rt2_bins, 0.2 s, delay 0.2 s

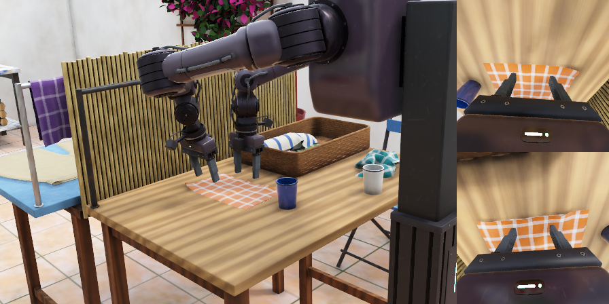R 521 -58 44, 0 4 -100, -100 1 0, 70. L 528 98 77, -1 -24 -97, 100 -3 0, 69. Camera -588 998 583, 72 -63 -29, -67 -74 -5

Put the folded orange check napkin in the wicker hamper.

0 128 129 119 128 128 130 94 127 119 111 128 128 129 94
